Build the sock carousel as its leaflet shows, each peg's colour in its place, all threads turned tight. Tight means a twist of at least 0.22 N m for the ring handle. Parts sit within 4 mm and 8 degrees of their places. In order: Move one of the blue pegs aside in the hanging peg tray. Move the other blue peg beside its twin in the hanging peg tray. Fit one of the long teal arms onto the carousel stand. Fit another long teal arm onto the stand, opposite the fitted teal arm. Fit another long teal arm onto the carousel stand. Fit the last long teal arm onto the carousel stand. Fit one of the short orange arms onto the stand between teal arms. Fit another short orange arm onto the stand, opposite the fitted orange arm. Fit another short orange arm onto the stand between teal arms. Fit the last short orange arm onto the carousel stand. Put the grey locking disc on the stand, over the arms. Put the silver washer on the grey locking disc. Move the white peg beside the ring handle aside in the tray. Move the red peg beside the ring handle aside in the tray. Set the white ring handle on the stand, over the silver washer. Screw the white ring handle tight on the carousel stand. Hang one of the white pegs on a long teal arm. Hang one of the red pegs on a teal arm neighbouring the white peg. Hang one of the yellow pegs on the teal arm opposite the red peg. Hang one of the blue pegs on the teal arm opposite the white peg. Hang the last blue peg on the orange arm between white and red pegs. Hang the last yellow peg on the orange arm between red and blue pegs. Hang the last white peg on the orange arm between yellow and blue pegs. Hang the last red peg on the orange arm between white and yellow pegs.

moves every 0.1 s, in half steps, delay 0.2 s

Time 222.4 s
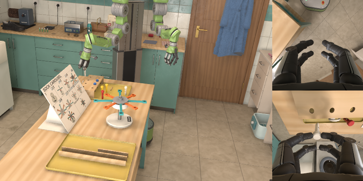C525 R409702764476597503486500401017t519482631i518515631m482511630r482490629e461658828 L583690792500600501583500555022t518519647i518481647m482481646r482519646e567641866

R528490502502522500500m500499500r500501500
R550490502502538498500t500503499i500495497m500499499r500501499
R570492504502552498500i500494497m500498499r500502499
R584494508502562500500
R588496510504566502500
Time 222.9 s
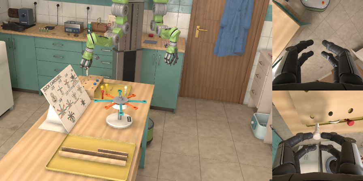C525 R417701764478597509466501406017t519482631i518515631m482511630r482490630e463654827 L583689792500600501583500555022t518519647i518481647m482481646r482519646e567641866

R584500512504562502500i500495498e516470494
R568502510504550502500
R546502508504534502500i500496498m500501500r500499500
R526502506502520500500
Ri500497499m500502501r500498501e500502498 Le500498498
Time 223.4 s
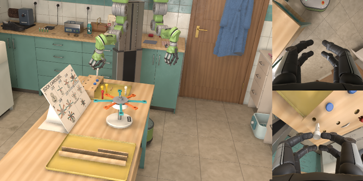C525 R437701766483596522424501435017t519482631i518515631m482510629r482491629e467647826 L584689792500600501583500555022t518519647i518481647m482481646r482519646e567640866

R502500504t499502499
hold
hold
R500502502502500498500t500503498
R498508502i500496498r500501499
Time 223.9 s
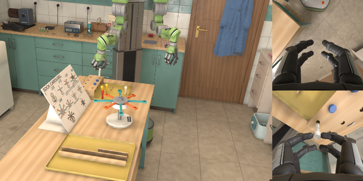C525 R439701766485596523420502440017t518482631i518515631m482512630r482489630e467647827 L583690792500600501583500555022t518519647i518481647m482481646r482519646e567640866

R496516502500500498500m500499499
R496524502500500498500i500494497r500502499
R498534502t500504498i500493496m500497498r500502499
R500544504r500503499
R502550504
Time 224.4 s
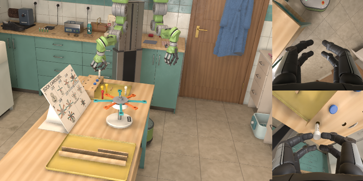C525 R439705766486596525420504440017t518482631i518515631m482511629r482490629e466649825 L583690792500600501583500555022t518519647i518481647m482481646r482519646e567640866

R500550502i500494497m500499500
R500540502r500499500
R500528504i500495498m500501501
R502512502t500503499i500496498m500502501r500498501
Rt500502499i500496499r500498501
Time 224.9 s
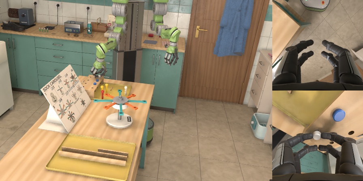C525 R438718766487596525420504440017t518482631i518515630m482509628r482492628e466655825 L583690792500600501583500555022t518519647i518481647m482481646r482519646e567640866

Ri500497499m500502501r500498501
R500498504m500502501r500498501
Rt500501499i500498499
Rt500501500i500499500m500499500r500501500
Rt500499500i500501500m500499499r500501499
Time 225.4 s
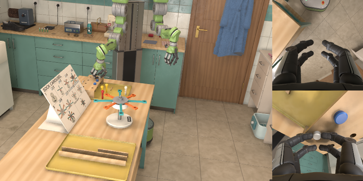C525 R439719766486596525420504440017t518482631i518515631m482511630r482489630e466655826 L583690792500600501583500555022t518519647i518481647m482481646r482519646e567640866

Rt500499500i500501500m500500499r500499499
Rt500498500i500502500m500502500r500498500
Rt500497500i500503500m500504500r500497500
Rt500495500i500506500m500508501r500492501
Rt500494500i500508500m500512501r500488501
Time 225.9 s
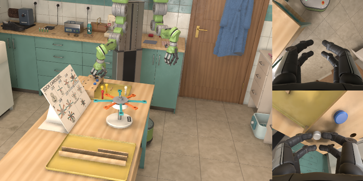C525 R439719766486596524420504440021t518480631i518517631m482512629r482489629e466655826 L583690792500600501583500555022t518519647i518481647m482481646r482519646e567640866

Rt500497499r500489501
Ri500506500
hold
Ri500504499r500498500
R500498502m500501500
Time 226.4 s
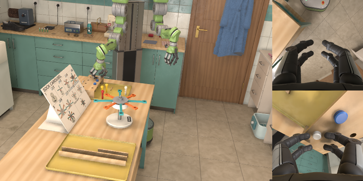C525 R439719766486596524420504440034t518475630i518525631m482524630r482476630e466655826 L583690792500600501583500555022t518519647i518481647m482481646r482519646e567640866

R500490502i500501500
R500478502i500498500
R496464496500496498500
R488456488498490498500
R472464470498478498500i500498500
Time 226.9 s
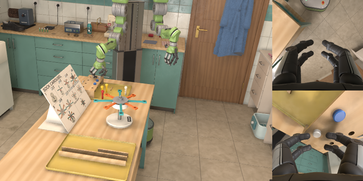C525 R438715766487596524421504439036t518475630i518527630m482525630r482475630e466653825 L583690792500600501583500555022t518519647i518481647m482481646r482519646e567640866

R454478450496466498500
R438492432496454498500
R426498424494448498500
R420502422494444500500
R418504424492444500500
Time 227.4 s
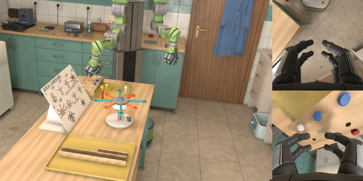C525 R425710751482597517445504417034t518475630i518525630m482525630r482475630e461652814 L584690792500600501583500555022t518519647i518481647m482481646r482519646e567640866

R420502430494446502500
R428500438494450504500
R446500454494462506500
R464500472496476504500
R482498488496488504500
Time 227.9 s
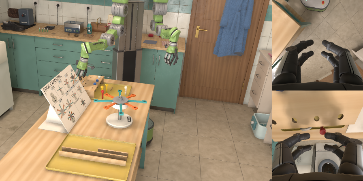C525 R405711733477597505486501401034t518475630i518525630m482525630r482475630e451651801 L583689792500600501583500555022t518519647i518481647m482481646r482519646e567640866

R496498498
Re500510500
hold
R502498502500500500500
hold
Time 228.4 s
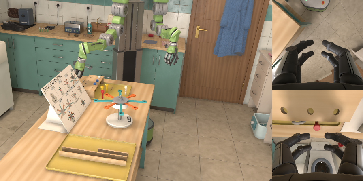C525 R403711731475597502491500400034t518475630i518525630m482525630r482475630e450651801 L584689792500600501583500555022t518519647i518481647m482481646r482519646e567640866

R500502504e500486498
R500516504e500492500
R500528504
R502534506
R500526502
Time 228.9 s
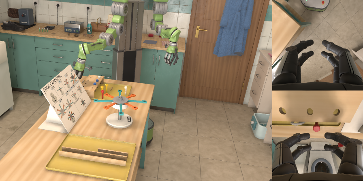C525 R403715732476597503491500400034t518475630i518525630m482525630r482475630e450651800 L583690792500600501583500555022t518519647i518481647m482481646r482519646e567640866

R500524502
R500520502
R502514504
hold
hold
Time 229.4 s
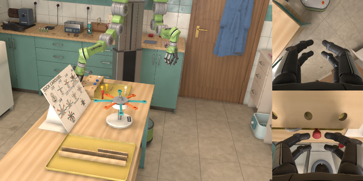C525 R403721732475597502491500400034t518475630i518525630m482525630r482475630e450652800 L583690792500600501583500555022t518519647i518481647m482481646r482519646e567640866

hold
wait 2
Rt500505500i500495500m500495500r500505500
Rt500511500i500489500m500489500r500511500
Rt500501500i500498500m500498500r500502500
Rt500502499i500495498m500495498r500506498
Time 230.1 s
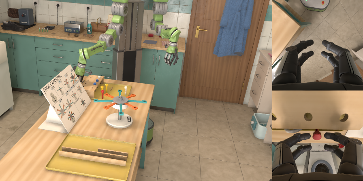C525 R403722732475597502491500400025t518480630i518521630m482521630r482479630e450652800 L583690792500600501583500555022t518519647i518481647m482481646r482519646e567640866

Rt500496500i500500501m500497500r500503500
Rt500499500i500497500m500497500r500503500
Rt500503499i500493498m500493498r500507498
Rt500505500i500496500m500498500r500502500
Rt500505501i500498501m500499501r500501501
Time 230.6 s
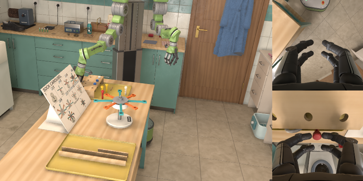C525 R403722732475597502491500400020t518479630i518516630m482515630r482485630e450652800 L583689792500600501583500555022t518519647i518481647m482481646r482519646e567640866

Rt500502499i500497499m500499500r500501500
Rt500504497i500491495m500494497r500506497
Rt500507496i500487492m500489494r500511494
R500492502m500491495r500509495
R500482502t500509496i500486493m500493497r500507497
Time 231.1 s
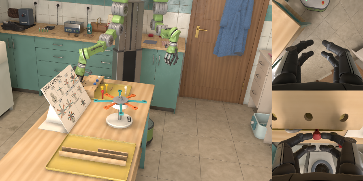C525 R403722732475597502491500400017t518482630i518515630m482509627r482491627e450652800 L583690792500600501583500555022t518519647i518481647m482481646r482519646e567640866

R502466502i500486494m500495499
R502448502i500487494m500496499r500504499
R502436502t501507497i500489495m500498499r500503499
R500432504t501506498i500491496m500500501r500501500
R500442504t500504499i500493497m500502501r500499501
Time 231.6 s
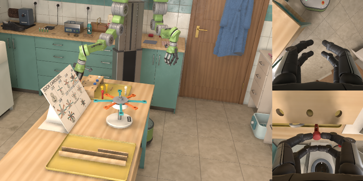C525 R403712732475597502491500400016t518482630i518515631m482506627r482494627e451650801 L583689792500600501583500555022t518519647i518481647m482481646r482519646e567640866

R500458502t500503499i500494498m500503502r500497502
R500476502i500495498
Rt500503499i500496498m500503501r500497501
Rt500502499r500497501
Ri500497498m500502501
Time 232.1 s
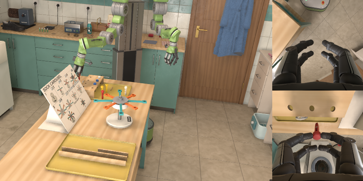C525 R403703732475597502491500400017t519482631i518515631m482509629r482491629e450647801 L583690792500600501583500555022t518519647i518481647m482481646r482519646e567640866

R502496504m500502501
hold
Ri500496498m500499500
Rt500504498i500493497m500498499r500502499
R502496502500498500500t500505498i500492496m500496498r500504498
R506486498500494500500
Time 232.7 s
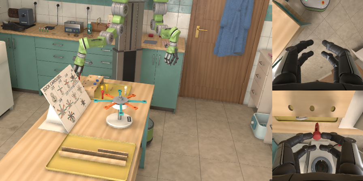C525 R403702732475597502491500400017t519482631i518515631m482511630r482489629e450647801 L583689792500600501583500555022t518519647i518481647m482481646r482519646e567640866

R514474492500490500500r500502499
R530454482500480500500t500504498i500494497m500500501
R546434472500468498500i500495498m500501501r500498501
R556420464500458500500t500503499m500502501
R564416460500454502500t500502499i500496498m500503501r500497502
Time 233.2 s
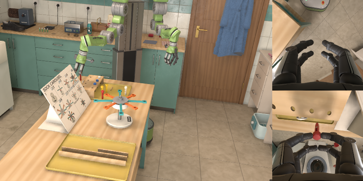C525 R409694727476597498506500400017t519482631i518515631m482508629r482492628e453644799 L583689792500600501583500555022t518519647i518481647m482481646r482519646e567640866

R570418458500450502500
R570424458500450502500i501497499r500498501
R566444464500454504500
R558468470500460504500t500502499
R538502482500472502500t500503499i501496498
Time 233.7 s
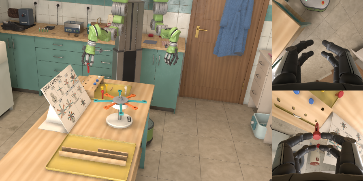C525 R426674716476596488548501412017t519482631i518515631m482511630r482489630e459637795 L583690792500600501583500555022t518519647i518481647m482481646r482519646e567640866

R520528492500484502500i501495498m500499500r500501500
R508546500t500504498i501494497m500498499r500502499
R502548502i501493497
R500552504i501494497
R502552504
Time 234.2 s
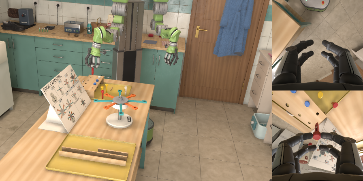C525 R432682712476596485560502420017t519482631i518515631m482510629r482490629e461641795 L583689792500600501583500555022t518519647i518481647m482481646r482519646e567640866

R502550504i501495497
R502550504t500503499i501495498m500501500
R500550504i501496498r500499500
R500544502i501496498
R500532502i501496498m500501501r500499501
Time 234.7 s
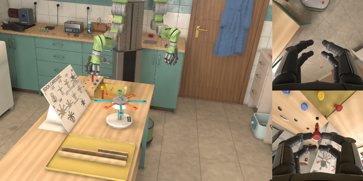C525 R432696713476596485560502420017t519482631i518515631m482510629r482490629e462647797 L583690792500600501583500555022t518519647i518481647m482481646r482519646e567640866

R502520504i501496498
R502508504i501496498
Ri501496498
Rt500502499i501496498
Ri501496499
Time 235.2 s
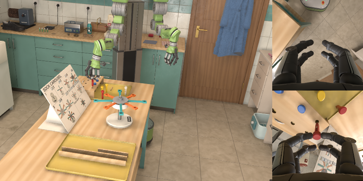C525 R432701712476596485560502420017t519482631i518515631m482511630r482489630e462649798 L583689792500600501583500555022t518519647i518481647m482481646r482519646e567640866

Ri501497499
Ri501496498
R500500504i501496498
R500504504i501496498
R500512504t500503499i501496498
R500518504502500502500i501496498
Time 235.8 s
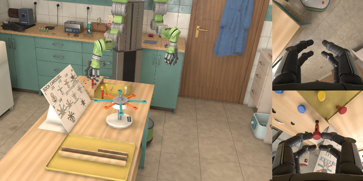C525 R432702713476596485560502420017t519482631i518515631m482511630r482489630e462649798 L583689792500600501583500555022t518519647i518481647m482481646r482519646e567640866

R502528504i501496498
R502538502i501496498
R500548504i501496498
R500550504
R500546504
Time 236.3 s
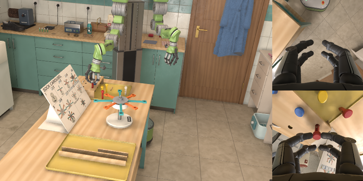C525 R432711713475596486560504420017t519482631i518515631m482511630r482489630e462651797 L583690792500600501583500555022t518519647i518481647m482481646r482519646e567640866

R502532502
R502518502
hold
R502500504i501496499
Rt500503498i501496498
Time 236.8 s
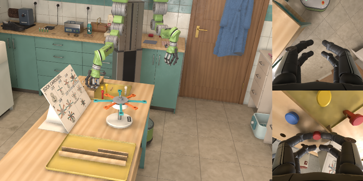C525 R432719713475596486560503420017t519482631i518515631m482511630r482489630e462653797 L583689792500600501583500555022t518519647i518481647m482481646r482519646e567640866

Ri501495498m500499499r500501499
Rt500502499i501498499
Rt500500501i500500501m500500501r500500501
Rt500499500i500501500m500502500r500498500
Rt500498500i500502500m500503500r500497500
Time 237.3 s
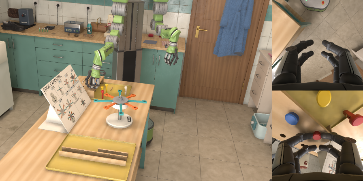C525 R432719713476596486560503420017t519482631i518515631m482510629r482490629e462653798 L583690792500600501583500555022t518519647i518481647m482481646r482519646e567640866

Rt500497500i500503500m500503500r500497500
Rt500497500i500504500m500504500r500496500
R500498502t500491501i500510501m500511501r500489501
Rt500490501i500511501m500511501r500489501
Rt500491501i500511501
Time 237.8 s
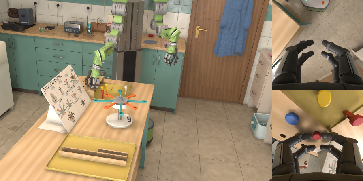C525 R432719713476596486560503420026t519477631i518519630m482516630r482484630e462653797 L583690792500600501583500555022t518519647i518481647m482481646r482519646e567640866

Ri500508500
Rt500499499i500502500m500502500r500498500
Rt500501499i500498501
Rt500502499i500497501
Rt500502500
Rt500503500
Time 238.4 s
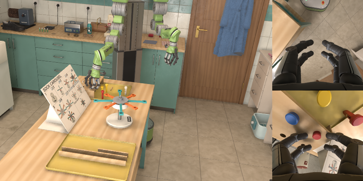C525 R432719713476596486560503420039t519470631i518526630m482525631r482475631e462653797 L583690792500600501583500555022t518519647i518481647m482481646r482519646e567640866

Rt500507498i500494498m500493497r500507497
R500494504t500513495i500484493m500483492r500517492
R500484504t500502500i500501500m500501500r500499500
R500466502t500497502i500505503
R502450502i500509504
R502436502m500505502
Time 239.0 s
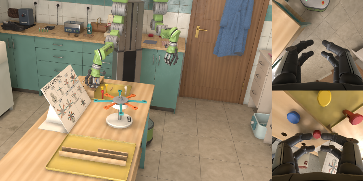C525 R431716713476596486560503420027t519477629i518521629m482520629r482480629e462653798 L583689792500600501583500555022t518519647i518481647m482481646r482519646e567640866

R502430502
R500428502
R500426502
R500426502
R500426502
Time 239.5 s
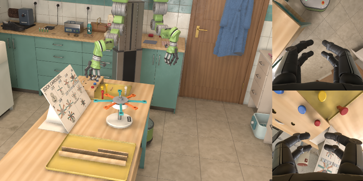C525 R432698713475596485560503420034t519475631i518525630m482525631r482475630e462648797 L583689792500600501583500555022t518519647i518481647m482481646r482519646e567640866

R500428504
R500428504
R500430506
R496432506500504498500
R486454516500512494500
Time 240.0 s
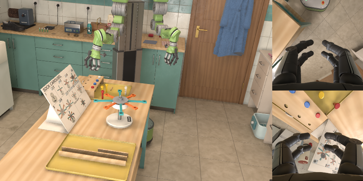C525 R431680713475596485560503420034t519475631i518525630m482525631r482475630e462640796 L583689792500600501583500555022t518519647i518481647m482481646r482519646e567640866

R474486528500520490500
R460524542500530486500
R452556552500538484500
R450576558502540482500
R452584562502542482500
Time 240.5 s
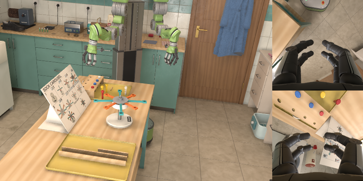C525 R424680721482598489542498409034t519475631i518525630m482525631r482475630e457638799 L583689792500600501583500555022t518519647i518481647m482481646r482519646e567640866

R454584564502542484500
R458584566502542486500
R462580566504540486500
R464578566506538488500
R470562556504532490500
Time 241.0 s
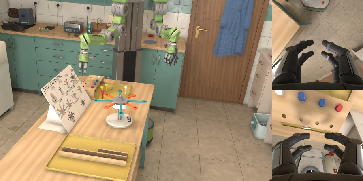C525 R412703737494600496504497400034t519475631i518525630m482525631r482475630e451646808 L583689792500600501583500555022t518519647i518481647m482481646r482519646e567640866

R480544540502522494500
R490524524502512496500
hold
hold
R502498502
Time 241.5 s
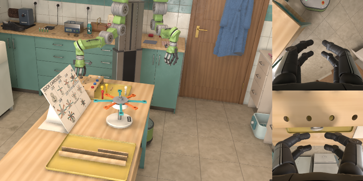C525 R407713746500600500486500401034t519475631i518525630m482525631r482475630e449649812 L583689792500600501583500555022t518519647i518481647m482481646r482519646e567640866

hold
Rt500498502i500502502m500502502r500498502
Rt500489510i500512511m500512511r500488511
Rt500471517i500530517m500530517r500470517
Rt500461514i500538514m500537514r500463514
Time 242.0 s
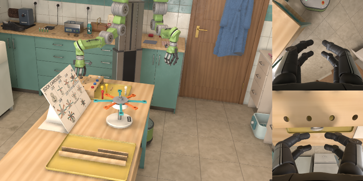C525 R408713746500600500486500401041t519471634i518528634m482528634r482472634e449649812 L583689792500600501583500555022t518519647i518481647m482481646r482519646e567640866

Rt500464505i500532506m500532506r500468506
Ri500522499m500522499r500478500
hold
Rm500505499
Ri500502500
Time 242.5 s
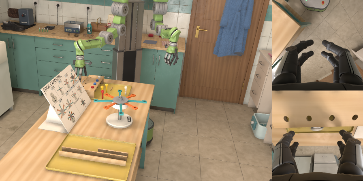C525 R408713746500600500486500401126t519427647i518572647m482572647r482427647e449649812 L583690792500600501583500555022t518519647i518481647m482481646r482519646e567640866

Rt500505500i500496500m500497500r500503500
Rt500513500i500490500m500491500r500509500
R500502504t500513500i500488500m500488500r500512500
R500504504t500510500i500488500m500489500r500511500
R500508502t500506500i500488500m500489500r500511500
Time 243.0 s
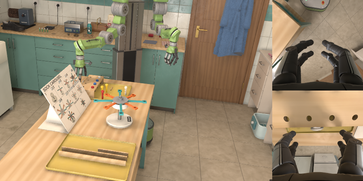C525 R408714746500600500486500401111t519438647i518564647m482565647r482435647e449649812 L583689792500600501583500555022t518519647i518481647m482481646r482519646e567640866

R500508502i500488500m500489500r500511500
R500510504t500504500i500488500m500489500r500511500
R500512504t500505500i500488500m500489500r500511500
R500512502t500507500i500488500m500489500r500511500
R500512502t500508500i500489500m500489500r500511500
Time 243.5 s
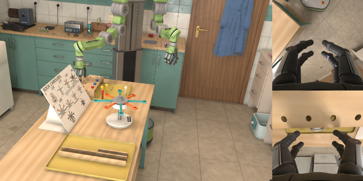C525 R407717746500600500486500401085t519446647i518547647m482549647r482451647e449650812 L583689792500600501583500555022t518519647i518481647m482481646r482519646e567640866

R502512504t500509500i500495500m500490500r500510500
R502512504t500509500i500496500m500495500r500505500
R502512502t500509500m500497500r500503500
R500514502t500499500m500498500r500502500
R500514504t500507499i500485497m500485497r500515497
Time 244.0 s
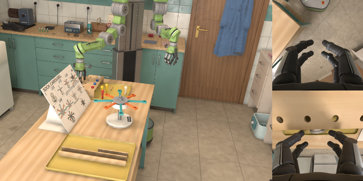C525 R407720746500600500486500401062t519459647i518537647m482537647r482463647e448652811 L583689792500600501583500555022t518519647i518481647m482481646r482519646e567640866

R500512502t500503500i500499500m500499500r500501500
R500512502t500508499i500492499m500492499r500508499
R502512502t500501500i500507501m500507501r500493501
R502512502
R502512504
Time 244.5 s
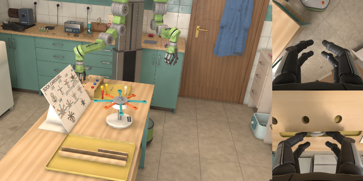C525 R407725746500600500486500401048t519465646i518530646m482530646r482470646e448653811 L583689792500600501583500555022t518519647i518481647m482481646r482519646e567640866

R500512504
R500512502
R502510502
R504510502
R504508502
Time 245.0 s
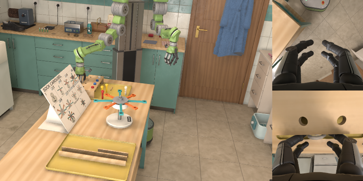C525 R407728746500600500486500401055t519464646i518536646m482536647r482464647e448654811 L583689792500600501583500555022t518519647i518481647m482481646r482519646e567640866

R502504502
R502502502
hold
hold
hold
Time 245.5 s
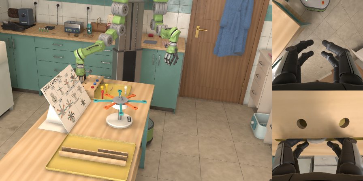C525 R408730746500600500486500401055t519464646i518536646m482536647r482464647e448654811 L583689792500600501583500555022t518519647i518481647m482481646r482519646e567640866

Rt500505500i500495500m500494500r500506500
Rt500511500i500489500m500489500r500511500
Rt500512500i500488500m500488500r500512500
Rt500512500i500488500m500488500r500512500
Rt500501500i500498500m500498500r500503500
Rt500505499i500493498m500492498r500508498
Rt499500500i500500501m500496500r500504500
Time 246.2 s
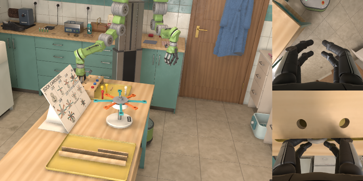C525 R408730746500600500486500401029t519478647i518523646m482523647r482477647e448654811 L583689792500600501583500555022t518519647i518481647m482481646r482519646e567640866

Rt500503499i500496499m500496499r500504499
Rt500506498i500491497m500493497r500508497
Rt500511497i500484495m500487495r500513495
R500496504t500510497i500485495r500512495
R498494504t500510497i500485495m500491497r500509497
